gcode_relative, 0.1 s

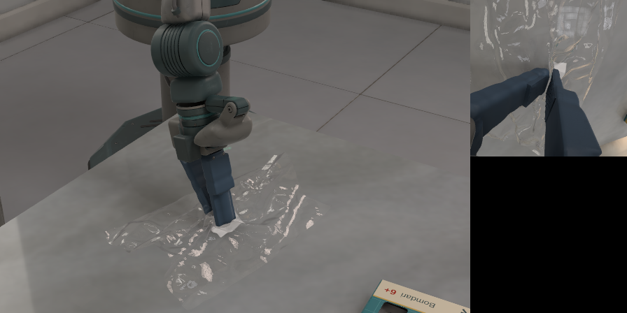R 687 -67 474, 25 14 -96, 84 46 29, 1. Camera 1603 -236 1127, -84 17 -51, 20 98 0

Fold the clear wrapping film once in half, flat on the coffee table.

G91 G1 X-0.5 Y0.6 Z14.8 A-1.8 B2.8 C0.7 S0.0
